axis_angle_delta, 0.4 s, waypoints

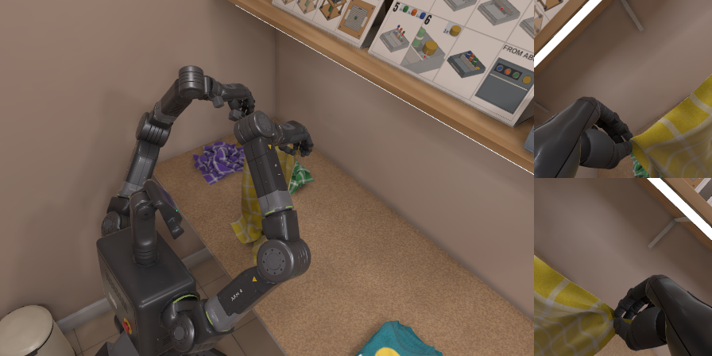R 501 -80 500, 28 2 -96, 96 9 28, 0, tips 17 44 122, 21 59 125, 4 59 125, -12 54 122, -28 57 109. L 501 142 504, 28 -2 -96, -96 8 -28, 0, tips 15 -43 124, 21 -56 126, 4 -55 125, -13 -49 121, -28 -52 109. Base. Camera -125 -786 1239, 45 60 -66, 79 -62 -2

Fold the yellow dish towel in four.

right position: 0.0 -6.9 1.0; rotation: 0.24 -0.92 -0.30 1.1; thumb: 0.0 0.9 -0.3; index: -0.1 -0.9 -0.3; middle: 0.0 -0.2 -0.1; ring: 0.0 0.1 0.0; little: 0.0 0.0 0.0
left position: 0.1 -6.3 0.8; rotation: 0.04 -1.00 0.01 1.2; thumb: 0.1 -0.4 -0.1; index: 0.0 0.5 -0.2; middle: 0.0 0.0 0.0; ring: 0.0 -0.1 0.0; little: 0.0 0.0 0.0
